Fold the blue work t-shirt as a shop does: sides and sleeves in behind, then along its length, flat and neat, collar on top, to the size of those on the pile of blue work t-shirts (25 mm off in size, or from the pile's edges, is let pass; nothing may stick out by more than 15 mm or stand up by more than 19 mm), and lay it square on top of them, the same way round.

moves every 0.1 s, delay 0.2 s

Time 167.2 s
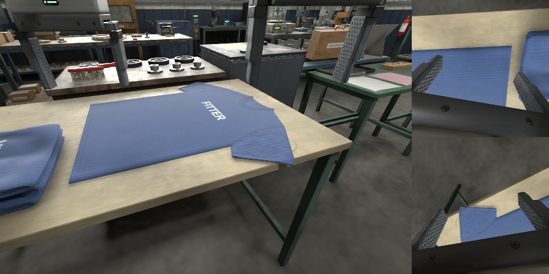C532 R530518317500600500400500492110e586477274 L450525335500600500400500492110e412484274 E495533

hold
E510502
E535505
E569511
E599515
E615518
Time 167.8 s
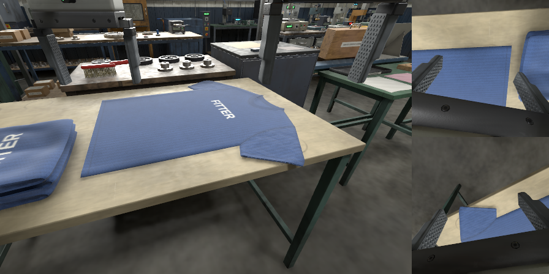C533 R537518314500600500400500500110e590477267 L458525338500600500400500500110e416484281 E499533

E613517
E594514
E560509
hold
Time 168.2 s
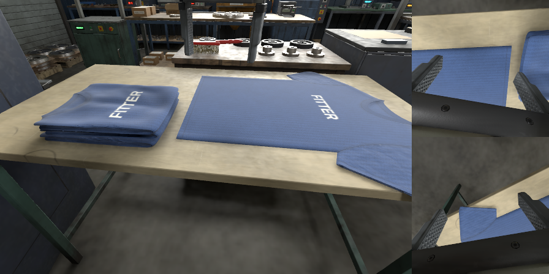C537 R571516288500600500411500546110e596476222 L512523346500600500411500546110e449482314 E527538

hold
hold
hold
hold
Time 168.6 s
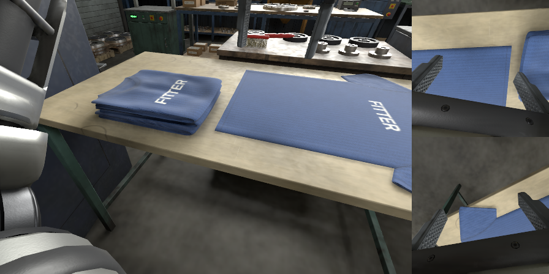C539 R578516277500600500419500559110e594475208 L529523343500600500419500559110e462482321 E535539

hold
E499501
E483514
E455538
E422566
E398586
E391591
